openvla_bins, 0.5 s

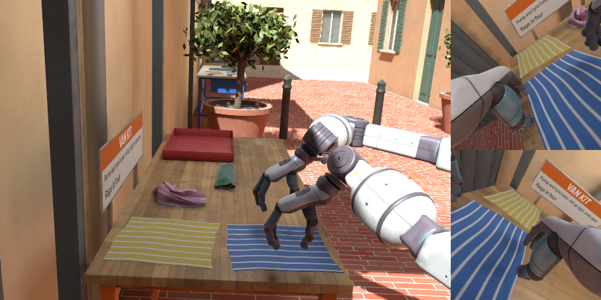R 160 177 1435, -8 96 26, -100 -7 -5, 56, tips 21 20 153, 30 96 154, 6 96 154. L 171 240 1193, -8 97 25, 100 8 1, 55, tips 21 -20 153, 30 -96 155, 5 -96 155. Base. Camera 1459, 4 -97 -26

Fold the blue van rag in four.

128 163 141 128 130 128 120 128 128 128 128 128 128 128 128 128 130 163 141 128 126 128 118 128 128 128 128 128 128 128 128 128 128 128 128
